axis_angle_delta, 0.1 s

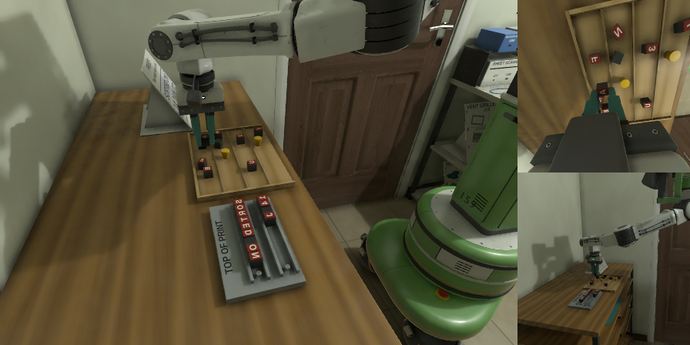R 874 17 69, 0 0 -100, -100 -9 0, 19. Base. Camera 863 634 412, -15 -79 -59, -98 18 0

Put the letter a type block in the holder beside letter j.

position: -0.3 0.8 1.3; rotation: -0.66 -0.75 0.00 0.5; gripper: 0.0
base: 0.0 0.0 0.0
